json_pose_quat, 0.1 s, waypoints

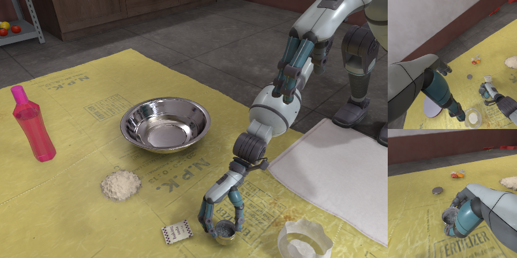R 933 -88 53, 30 50 -81, 86 -51 0, 54, tips 21 20 153, 30 94 155, 5 94 154. L 832 -15 541, 0 0 -100, -100 0 0, 119, tips 21 14 152, 30 -130 154, 6 -130 154. Camera 1333 206 802, -54 -58 -61, -73 69 0
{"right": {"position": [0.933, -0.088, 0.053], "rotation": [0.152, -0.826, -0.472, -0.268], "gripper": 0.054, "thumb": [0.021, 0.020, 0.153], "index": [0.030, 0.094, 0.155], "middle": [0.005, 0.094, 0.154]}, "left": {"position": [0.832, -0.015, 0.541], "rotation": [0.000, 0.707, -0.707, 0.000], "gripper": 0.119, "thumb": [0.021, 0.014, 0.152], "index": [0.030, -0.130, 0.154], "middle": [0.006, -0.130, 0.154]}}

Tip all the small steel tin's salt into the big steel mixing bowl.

{"right": {"position": [0.923, -0.117, 0.103], "rotation": [0.152, -0.826, -0.472, -0.269], "gripper": 0.040, "thumb": [0.023, 0.038, 0.150], "index": [0.029, 0.081, 0.152], "middle": [0.006, 0.086, 0.152]}}
